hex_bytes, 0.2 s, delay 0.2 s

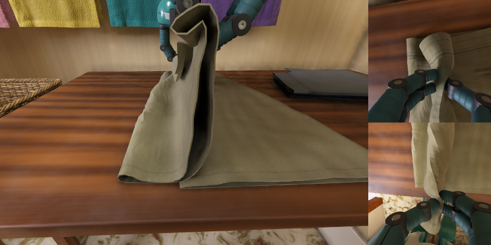R 6 1 173, -21 98 -2, 97 21 8, 0, tips 0 6 141, 12 22 146, -12 22 146. L -23 86 513, -4 95 32, 99 9 -15, 0, tips 0 23 143, 12 6 144, -12 5 143. Base. Head 8 30. Camera 946, 0 50 87, 100 0 0

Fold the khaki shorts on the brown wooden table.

800800800800800800FFF800800800800800800800800800800800800800800800FFF80080080080080080080080080084C6CD838800800
